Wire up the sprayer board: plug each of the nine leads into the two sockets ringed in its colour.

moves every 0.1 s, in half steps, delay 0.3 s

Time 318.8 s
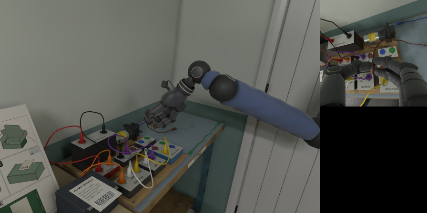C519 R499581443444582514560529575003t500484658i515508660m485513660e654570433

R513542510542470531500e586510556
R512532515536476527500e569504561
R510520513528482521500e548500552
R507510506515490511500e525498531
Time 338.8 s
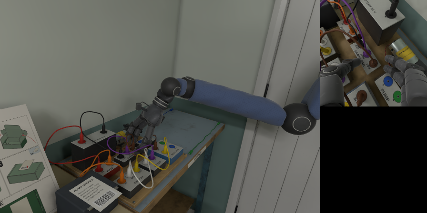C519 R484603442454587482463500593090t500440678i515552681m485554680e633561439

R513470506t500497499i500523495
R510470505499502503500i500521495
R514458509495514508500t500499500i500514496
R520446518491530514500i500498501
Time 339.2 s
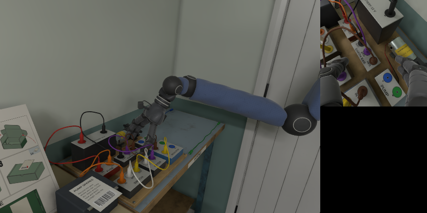C519 R486600443454587482464500593136t500419677i515574679m485581677e634561438

R521450522486542518500i500492502
R517464521483550522500i500491502e591534518
R513474523481554522500i500495501e594532528
R511480528479554523500e585526519
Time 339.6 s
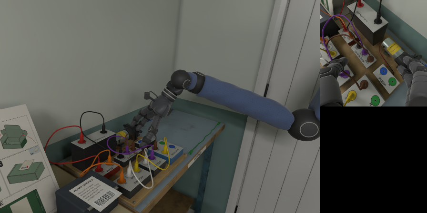C519 R489591447445582486479503598144t500417677i515588676m485581678e639564434

R508482531476552522500t500501500e567520506
R507484534475554518500e551514497
R506490538474554515500e531508490
R505492541473554508500e511504489
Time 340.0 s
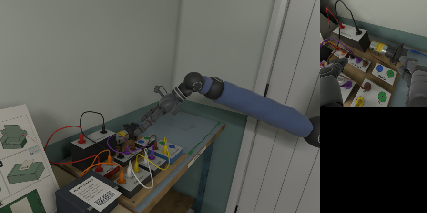C519 R491586454430572499517518597141t500417677i515581678m485581678e657571436

R503498546473556502500e488498496
R499500548473556496500e467490509
R497506548473554487500e449482529
R496508549476552482500
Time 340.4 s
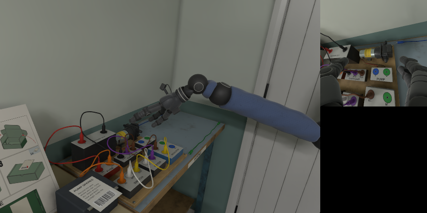C519 R492584463428568513551539577140t500418677i515581678m485581678e663573432

R495512547476552477500
R493514548475552473500
R492516546476550473500
R491518544476550471500
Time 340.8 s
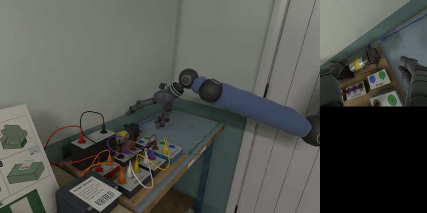C519 R491587474443579524579545542140t500418677i515581678m485581678e654569436

R490522540474550472500
R488524535473548474500
R490524530473548476500
R492522524472548477500
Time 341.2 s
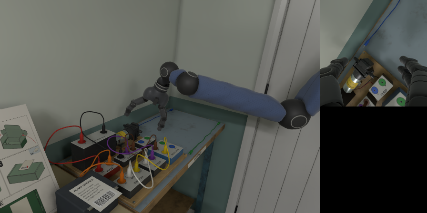C519 R490593485470592524595531500140t500418677i515581678m485581678e635559449

R492522518470548477500e396422493
R492520512473544480500e398416491
R495514504482528488500e428438492
R500506500493512494500e461464494
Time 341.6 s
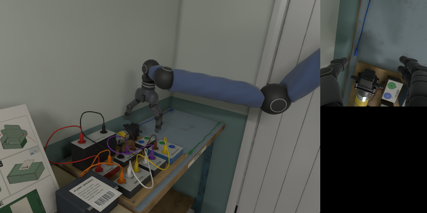C519 R488600491494599509591509460140t500418677i515581678m485581678e615546451

R503500497
hold
hold
hold
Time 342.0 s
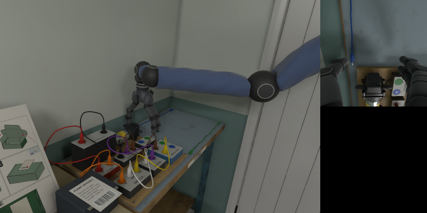C519 R487603492503600497582496443140t500418677i515581678m485581678e601535450

hold
hold
R502494499
R504494500
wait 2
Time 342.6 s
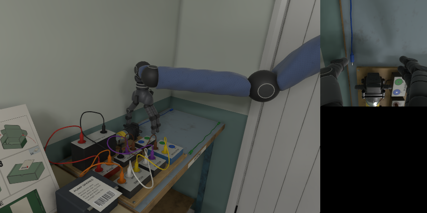C519 R487604492503600498582496444140t500418677i515581678m485581678e600534450

hold
R500516500
R500534500
R501534497
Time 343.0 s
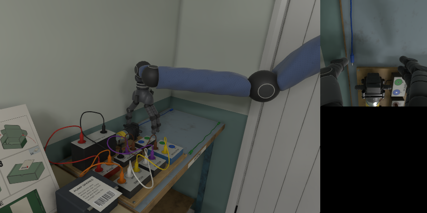C519 R487603493503600498582496444140t500418677i515581678m485581678e601535450

R503522497
R509508495
R514500492
R519498488
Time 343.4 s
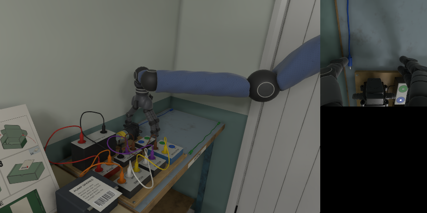C519 R487610493503600498582496444140t500418676i515581678m485581678e599534447

R524496484
R526496484
R528498485
R526496485
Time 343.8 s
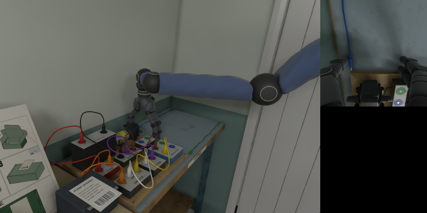C519 R490611491503600498582497444141t500417676i515581678m485581678e602537446

R526496484
R526496484
R524494484
R515482490
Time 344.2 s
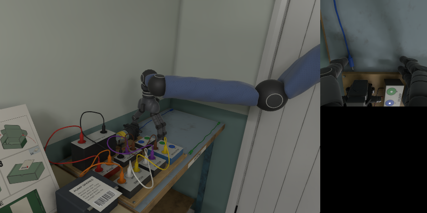C519 R495611488503600499582497444141t500418676i515581678m485581678e608542447

R503468497
R500476500
R500490500
hold
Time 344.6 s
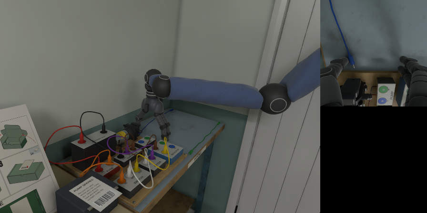C519 R499609485503600499582497444140t500418676i515581678m485581678e613546449

hold
hold
hold
R504480499t500501500i500497500m500497500
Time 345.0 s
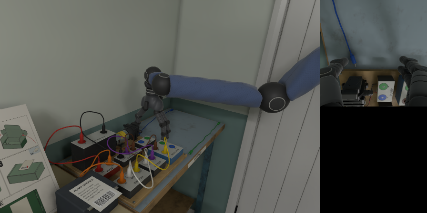C519 R499607485503600498582496444140t500418676i515581678m485581678e613545451

R502468499t500510500i500489500m500489500
R497476503500498500500t500512500i500487500m500487500
R492494507500496500500i500487500m500487500
R490502506501494502500t500506500i500487500m500487500
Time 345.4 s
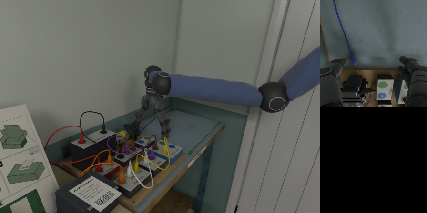C519 R499605485503600498583497444137t500419677i515579678m485579678e613545452

R490502506501494502500t500504500i500487500m500487500
R492502507501494502500t500505500i500487500m500487500
R492502507501494502500t500507500i500487501m500487501
R492500507501494502500t500509500i500487496m500487496
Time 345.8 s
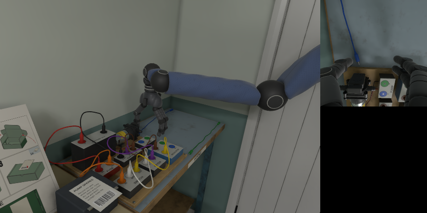C519 R496604487502600498584497447108t500431677i515562678m485562678e611543452

R490500508503494501500t500510500i500488491m500488491
R490502508503494501500t500510500i500487483m500487484
R490502508501494502500t500510500i500489486m500489486
R490502508501494502500t500511495i500490492m500490492
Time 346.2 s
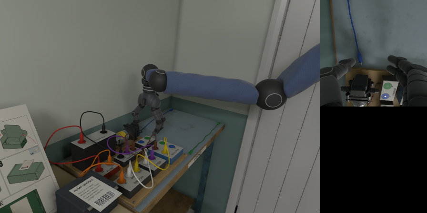C519 R494606489502600498587498451083t500440677i515545676m485545676e609542451

R492502507501494502500t500512489i500490498m500490497
R491500505503494501500t500512484i500489499m500489499
R490500508503494501500t500512487i500494500m500494500
R490500508501494502500t500510493i500495500m500495500
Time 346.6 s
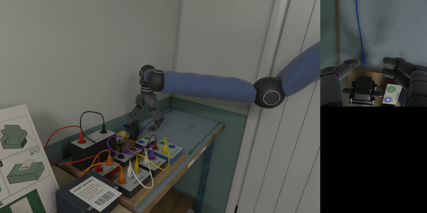C519 R491607492501600499589498455054t500454674i515531661m485531661e606540449

R490500508501494502500t500507497
R495500504t500505500
R498498501t500505500
R498496501t500503500
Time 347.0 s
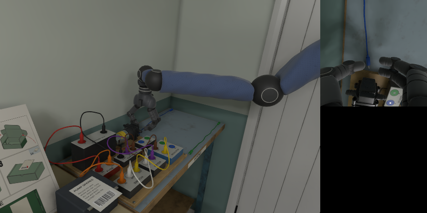C519 R489608494501600499591499459031t500469659i515522660m485522660e604538448

R497496503t500506498i500496498m500496498
Rt500504500i500500499m500499500
R498496501t500504499i500497499m500497499
R498496501t500501501i500502501m500502501
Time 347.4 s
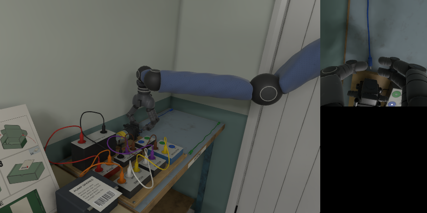C519 R487609495500600500592500460024t500474659i515520660m485521660e602537448

R498496501
R498496501
R498496501
R498496501
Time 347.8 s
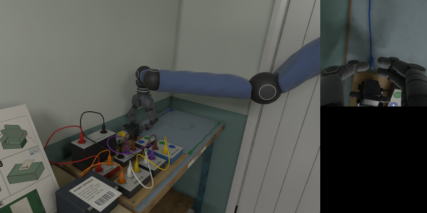C519 R487609495500600500592499460019t500478658i515519660m485519660e601536448

R498496501
R498496501
R498498501
R498496501
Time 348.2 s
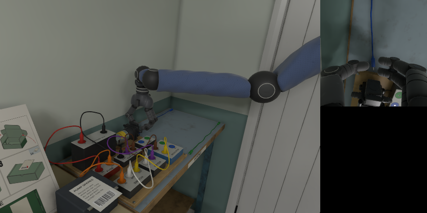C519 R485609496500600500592500460020t500478659i515520660m485521660e600535448

R498496501
R498496501
R498496501
hold
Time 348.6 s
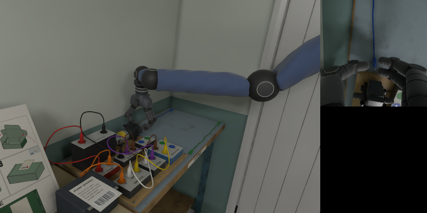C519 R485609496500600500592500460020t500478659i515520660m485521660e599534448

hold
R506506500500492500500
R511518500500486500500e504504500
R508524499499486498500e500502500
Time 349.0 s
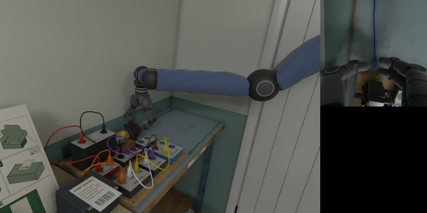C519 R484609497500600500592500460019t500479659i515520660m485521660e598533447

R506520498500488500500e493496498
R503516497
R503512497
hold
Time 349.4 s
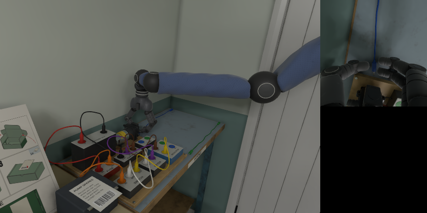C519 R485614497500600500595499468020t500478659i515520660m485521660e600535447

R504500499
hold
hold
Rt500505500i500495500m500495500
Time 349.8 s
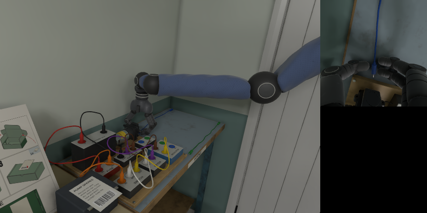C519 R485616497500600500595500470020t500478659i515520660m485521660e600535446

hold
Rm500495500
Rt500503500i500496500m500495500
Rt500503500i500496500m500496500
Ri500496500m500496500
Rt500498500i500496500m500500501
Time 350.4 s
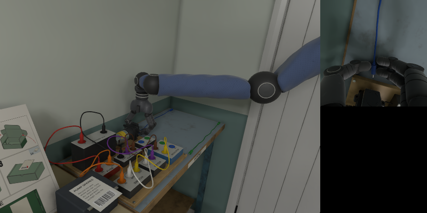C519 R485616497500600500595500470011t500482658i515516660m485516660e600535446

Ri500496500
Ri500496500m500501500
Ri500496500
Ri500496500
